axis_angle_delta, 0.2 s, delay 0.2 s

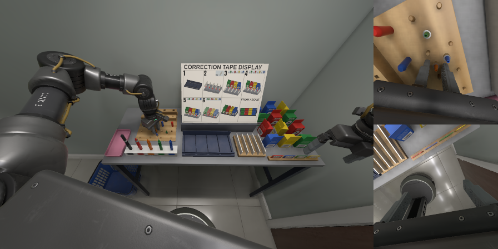R 445 -385 210, 0 0 -100, 0 -100 0, 110. L 509 316 23, 0 0 -100, -94 34 0, 25. Camera 125 21 598, 63 18 -76, 27 -96 0

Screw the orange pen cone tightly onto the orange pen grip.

right position: 0.0 0.0 0.0
left position: 0.0 -0.1 -0.2; rotation: -0.43 -0.73 -0.53 0.1; gripper: 0.0
